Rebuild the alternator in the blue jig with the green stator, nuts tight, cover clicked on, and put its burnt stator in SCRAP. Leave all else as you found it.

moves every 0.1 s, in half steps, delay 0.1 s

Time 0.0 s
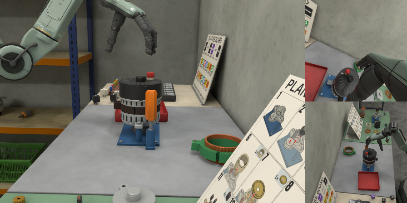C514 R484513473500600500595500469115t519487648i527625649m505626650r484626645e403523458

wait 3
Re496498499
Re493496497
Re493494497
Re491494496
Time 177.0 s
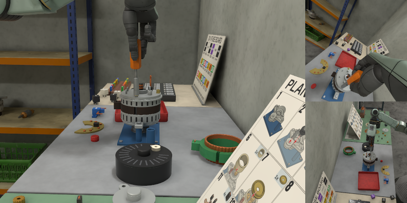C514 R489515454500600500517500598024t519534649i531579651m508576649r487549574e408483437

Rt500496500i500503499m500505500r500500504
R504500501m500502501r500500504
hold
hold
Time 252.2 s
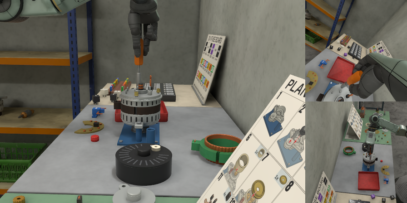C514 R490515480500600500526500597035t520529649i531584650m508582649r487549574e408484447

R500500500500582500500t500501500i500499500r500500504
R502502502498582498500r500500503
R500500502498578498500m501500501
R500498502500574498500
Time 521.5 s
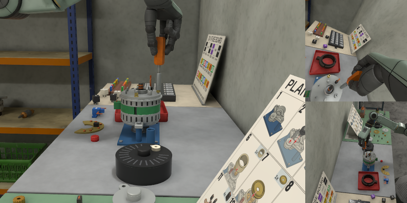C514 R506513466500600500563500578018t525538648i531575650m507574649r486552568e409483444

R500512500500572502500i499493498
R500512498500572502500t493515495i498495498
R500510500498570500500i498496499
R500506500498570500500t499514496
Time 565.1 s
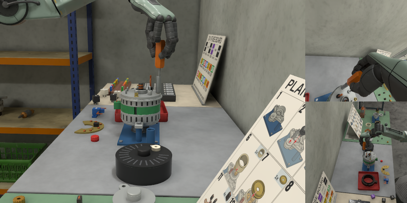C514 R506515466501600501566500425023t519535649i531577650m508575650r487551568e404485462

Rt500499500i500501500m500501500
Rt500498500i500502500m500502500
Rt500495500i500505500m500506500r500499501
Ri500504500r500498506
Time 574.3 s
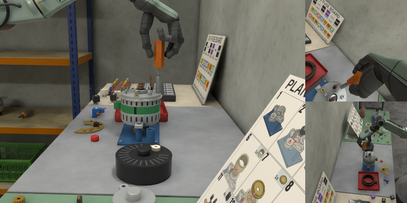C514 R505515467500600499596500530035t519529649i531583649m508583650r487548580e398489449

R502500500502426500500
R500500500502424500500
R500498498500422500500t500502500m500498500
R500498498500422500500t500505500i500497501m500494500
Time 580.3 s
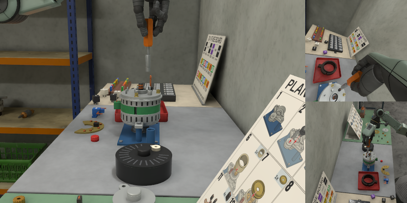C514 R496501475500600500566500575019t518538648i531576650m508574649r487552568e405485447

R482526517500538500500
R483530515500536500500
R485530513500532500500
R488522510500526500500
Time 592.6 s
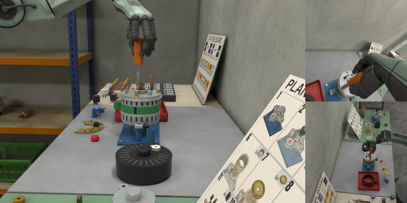C514 R491515480500600500565500424034t519530648i531583650m508583650r487548580e395488466

R498496498500420500500
R500500500500422498500
R502500500502424498500
R500500500502426500500
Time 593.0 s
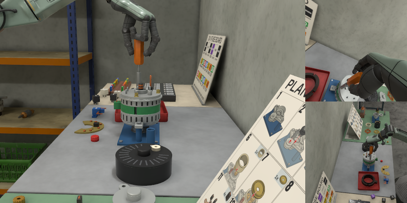C514 R490515480500600499596500474034t519530648i531583650m508583650r487548580e386493458

R500498500502428500500
R500500500502428498500
R500500500502428498500
R500500500500428500500
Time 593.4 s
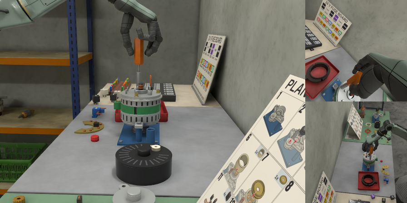C514 R490515480500600500596500529034t519530648i531583650m508583650r487548580e386493452

R502498500500426500500
R502498498502424500500
R500498498502420500500
R500500498502418500500i500498500m500499500
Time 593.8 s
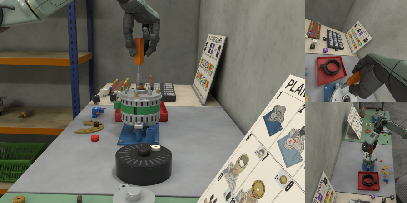C514 R490515480500600499566500575034t519530648i531583650m508583650r487548580e395490449

R500500500502418502500t500504501i500494500m500495500
R502498500500418502500t500507501i500494500m500495500
R502498500500444500500i500493500m500495500
R500498500500478500500t500506500i500494500m500495500
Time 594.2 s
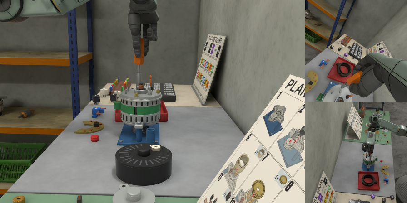C514 R490516480500600500509500600027t519533649i531578650m508579650r487548580e410482448

R498498500500522502500t500504499i499497499m500499499
R498500500500562502500t501511497i499495498m500497498r500500498
R498500500500580500500t502518494i498492497m500494497r500500496
R498498502500582498500t503519494i498490497m500492497
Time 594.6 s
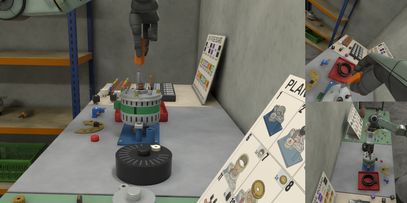C514 R491515480499600500521500598022t519535649i531576650m508577650r487548579e408484448

R500498502500582498500r500500496
R500498502500578500500t503518495i498489497m500492497r500500497
R500498500500576500500r500500497
R500498500498574498500r500501497
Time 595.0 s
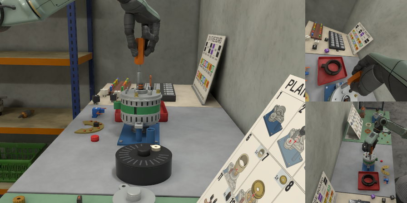C514 R490515480499600500574500568021t519537649i531577650m508576649r487548574e393491449

R500498502498572498500
R500498502500572500500m499492497r500501497
R502498502500572500500
R502500500498572500500r500501497
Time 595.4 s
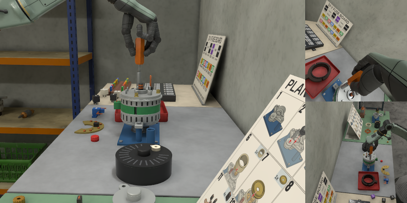C514 R490515480499600501598501518021t519537649i531576650m508576649r487549571e385494453

R502500500498572500500t503517495i499490497
R500498502498576500500t501507498i500495499m500497499r500501500
R500498502498578500500t500499500i499500500m501500500r500499502
R502498502498580500500i499501500m500501500
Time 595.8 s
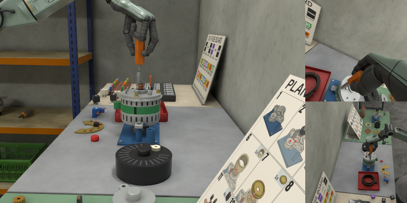C514 R490515480500600501593501463021t519536649i531576650m508576649r487550568e387493459

R502500502498582502500m500501500
R500500502498562502500t501500500i500501500m500501500
R500498500498528502500t500499500i500502500m500502500
R500498500500486502500t500494500i500506500m500506500r500500501
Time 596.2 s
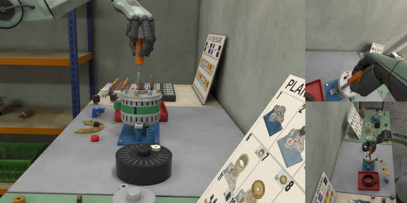C514 R491515480501600500559500419024t518535649i531578651m508578650r487549570e396488466

R498498500500446502500t501494500i500505499m500506500r500499505
R498500498500424500500t501496500i500503499m500503500r500499507
R498500498500420500500t501499500r500500507
R500500500500422500500
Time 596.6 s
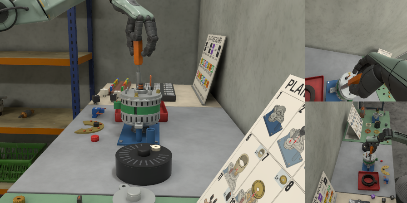C514 R491515480500600500581500442036t519529649i531583650m508584650r487548575e391491462

R500500502502424498500i500499500r500500502
R500500500502426498500r500500501
R500500498500426498500r500500501
R500500500500428500500
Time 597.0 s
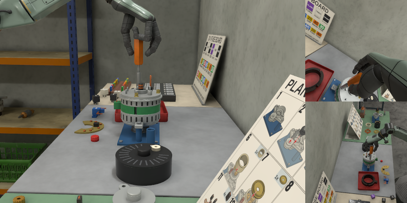C514 R490515480500600500600500495035t519529649i531583650m508583650r487548579e385493455

R500500500502428500500
R500500500502426500500
R500500500502426500500
R502500500502426500500
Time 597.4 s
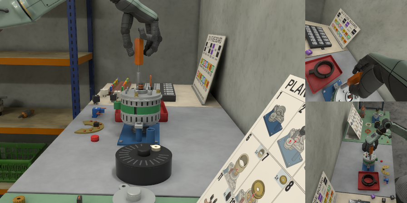C514 R490515480500600499587500549035t519529649i531583650m508583650r487549580e388493451

R502500498502422500500
R500500498500418502500
R500500500500418502500t500504500i500498500m500497500
R500498500502416502500t500508500i500494500m500494500
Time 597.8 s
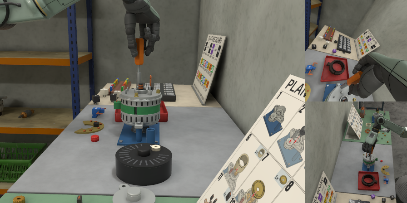C514 R490515480501600499545500589035t519529649i531583650m508583650r487549580e400488448

R500498500502430502500t500506500i500491500m500491500
R500498500500464500500t500505500i500496500m500495500
R500498500500504500500t500500499i500501500m500495500
R498500500500546502500t500508498i500498499m500499499r500500499
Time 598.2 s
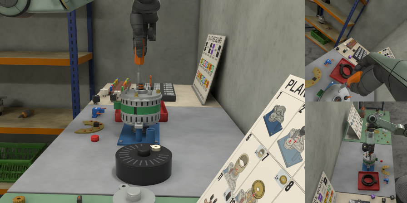C514 R491515480500600500499500600023t519534649i531577650m508576650r487549580e413481448

R498500500500574502500t501514496i499493498m500496498r500500496
R498500502500584500500t502519495i499491498m500494497
R500498502500582498500m500492497r500500496
R500498502500580498500i499491497r500500497
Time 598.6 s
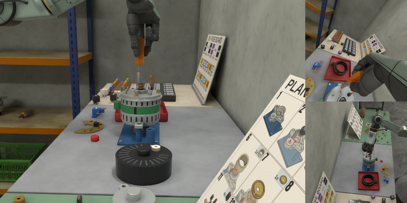C514 R490515480499600500545500589021t519536648i531577650m508576650r487549576e401487448

R500500500500578500500m499491496r500500497
R500498500498574500500t502517495r500501497
R500498500498572498500
R500498502498574498500i498492498m500492497r500501497
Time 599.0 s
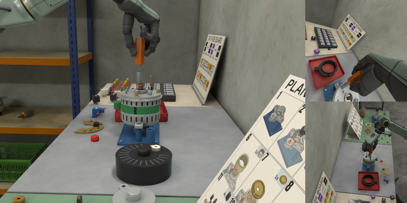C514 R490515480499600500587501549020t519536648i531576649m508576649r487549572e389492451

R502498502500574498500
R502500502500572500500r500501497
R500500502498572500500
R500498502498574500500
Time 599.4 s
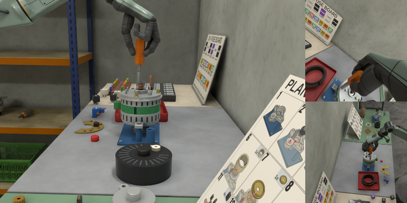C514 R490515480499600501600501496020t520537648i531576650m508576650r487550569e385494455

R502498500498576500500
R502500500498578500500t501511497i499494498m500494498r500501500
R500500502498582502500t500503500i500499500m500499500r500501500
R500498502498574502500t500499500i500501500m500501500r500499500
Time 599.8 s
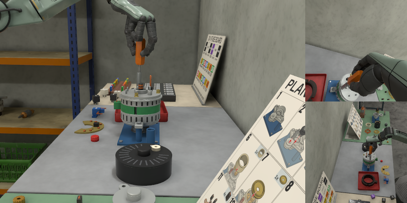C514 R490515480500600501582500442021t519537648i531576650m508576650r487551568e390491462

R502498502498542500500r500499500
Ri500501500m500501500
Rt500499500i500501500
Rt500497500i500504500m500504500
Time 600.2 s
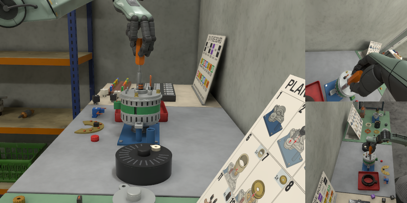C514 R491515480501600500557500418024t519535649i531578650m508578650r487551568e397487467

Rt500494500i500506500m500506500r500499504
R500500500t500496500i500504500m500504500r500499506
Ri500501500r500499507
Rr500499507
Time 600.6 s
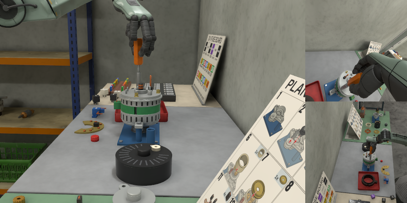C514 R491515480500600500557500418034t519530649i531583650m508583650r487550572e397487467

Rr500499505
Rr500500503
Rr500500502
hold
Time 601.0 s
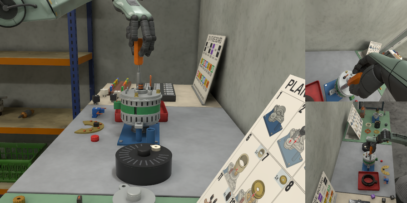C514 R490515480500600500557500418034t519529649i531583650m508583650r487548579e397487467

hold
hold
hold
hold
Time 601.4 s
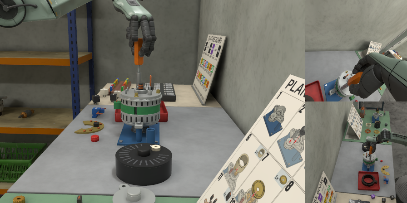C514 R490515480500600500557500418034t519529649i531583650m508583650r487548580e397487467

hold
hold
hold
hold
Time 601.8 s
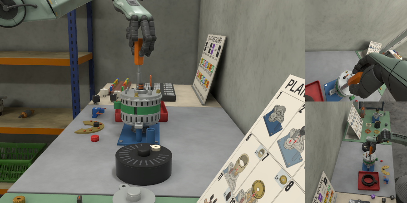C514 R490515480500600500557500418034t519529649i531583650m508583650r487548580e397487467

R500500500500468500500
R500500500500434500500
R498500498502420500500
R498498498502420500500
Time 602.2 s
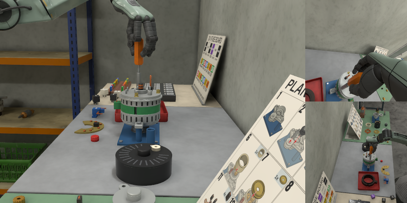C514 R491515480500600499575500434034t519529649i531583650m508583650r487548580e392490464

R500500500500422498500
R502500500500424498500
R502500500502426500500
R500498500502428500500
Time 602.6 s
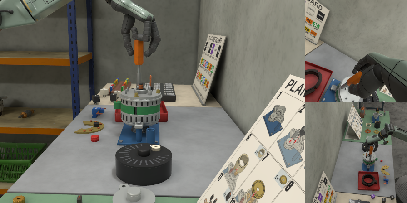C514 R490515480500600499599500488034t519529649i531583650m508583650r487548580e385493456

R498500500502428498500
R500500500502428498500
R500500500500426500500
R502498500500426500500
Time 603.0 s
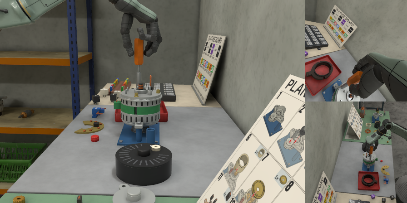C514 R490515480500600500591500541034t519529649i531583650m508583650r487548580e387493451

R502498500502426500500
R500498498502422500500
R500500498502418500500t500501500i500498500m500498500
R502500500502416502500t500505500i500495500m500495500
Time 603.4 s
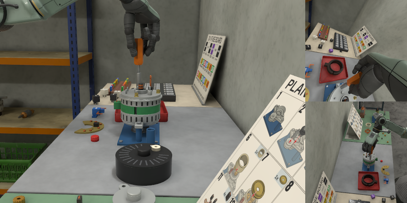C514 R490515480501600499554500584034t519529649i531583650m508583650r487548580e398489448

R502498500500418502500t500508500i500494500m500494500
R500498500500444502500t500505500i500494500m500494500
R500498500502478502500t500504500i500494500m500494500
R498498500500522500500t501504499i499497499m500498499r500500499
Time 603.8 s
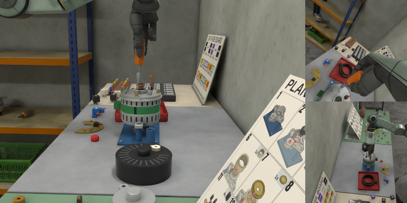C514 R491516480500600500501500600023t519535649i531577650m508577650r487548580e412481448

R498498500500560500500t501512496i499496498m500496497r500500497
R498500500500580500500t502519494i498493497m499494496r500500496
R500500500500584500500t502517495m499493497r500500496
R500498502500582500500i499491497m499492497r500500497
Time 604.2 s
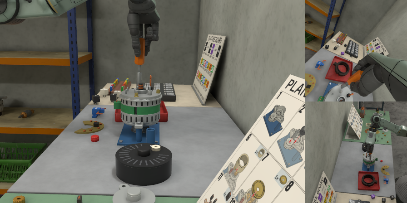C514 R491516480500600500536500593020t519537648i531576650m508576649r487549577e403486448

R500498502500578498500r500500497
R500498500498576498500r500500497
R500498502498574498500r500501497
R500498502500572498500i498491498r500501497
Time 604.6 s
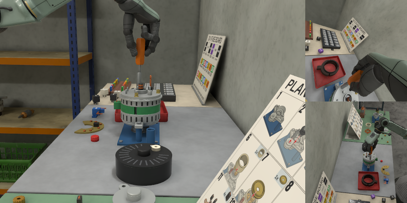C514 R490516480499600500583501556020t519537648i531576650m508575649r487549573e390492450

R500498502500572500500
R500498502498572500500r500501497
R502498500498572500500
R502498500498574500500t501515496i499492498m500494498
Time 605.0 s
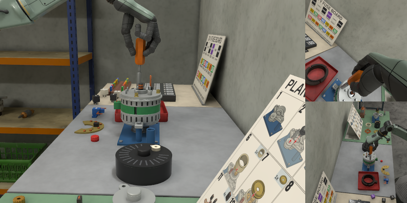C514 R490515480499600500600501505020t519537648i531576650m507575649r487550569e385494454

R500498502498576500500t500507498i500496499m500497499r500500501
R500498502498578500500t500499500i500500499m500500499
R502498502498580500500i500501500m500501500
R502498502498582500500
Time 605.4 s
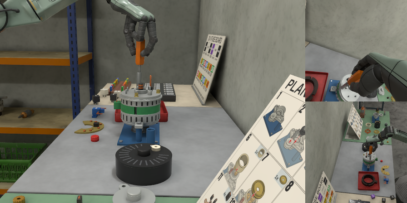C514 R490515480500600501586500450022t519536648i531577650m508576649r487550569e389492461

R500498502498562500500t501500500i500501500m500501500
R500498500500528502500t500498500i500502500m500502500
R500500500500486502500t500495500i499506500m500505500r500499502
R498500498500446502500t500495500i500505500r500498506
